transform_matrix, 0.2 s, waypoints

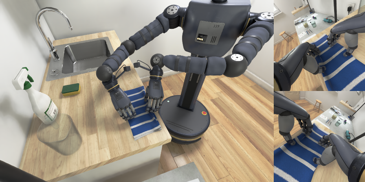R 626 -235 927, -16 17 -97, 58 81 4, 56, tips 14 11 124, 21 82 125, 4 82 125, -12 83 121, -28 85 109. L 565 -172 935, 20 -22 -95, -83 -56 -5, 56, tips 15 -11 124, 21 -82 125, 4 -82 125, -12 -82 122, -28 -85 109. Camera 972 12 1482, -61 -36 -71, -46 89 -5
right matrix: -0.796 0.582 -0.164 0.626 0.558 0.812 0.171 -0.235 0.233 0.045 -0.971 0.927; gripper: 0.056; thumb: 0.014 0.011 0.124; index: 0.021 0.082 0.125; middle: 0.004 0.082 0.125; ring: -0.012 0.083 0.121; little: -0.028 0.085 0.109
left matrix: 0.522 -0.828 0.202 0.565 -0.799 -0.558 -0.222 -0.172 0.297 -0.046 -0.954 0.935; gripper: 0.056; thumb: 0.015 -0.011 0.124; index: 0.021 -0.082 0.125; middle: 0.004 -0.082 0.125; ring: -0.012 -0.082 0.122; little: -0.028 -0.085 0.109

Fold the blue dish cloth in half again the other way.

right matrix: -0.795 0.583 -0.167 0.626 0.559 0.811 0.170 -0.236 0.235 0.042 -0.971 0.924; gripper: 0.057; thumb: 0.013 0.010 0.124; middle: 0.004 0.083 0.125; ring: -0.012 0.083 0.122
left matrix: 0.523 -0.828 0.204 0.565 -0.796 -0.560 -0.229 -0.172 0.304 -0.043 -0.952 0.926; ring: -0.013 -0.082 0.122
